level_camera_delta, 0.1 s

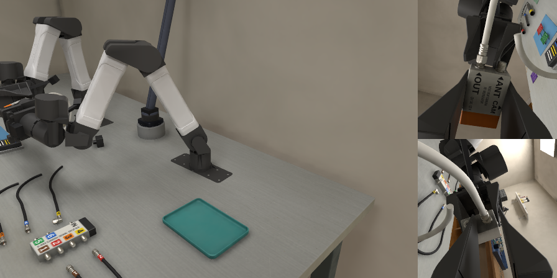R -502 292 890, 55 -5 -84, -11 -99 -1, 30. L -504 306 861, -82 -10 56, -5 99 10, 44. Camera 495, 0 42 91, 100 0 0

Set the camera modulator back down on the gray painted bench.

R500500500500500500499 L500500500500500500490
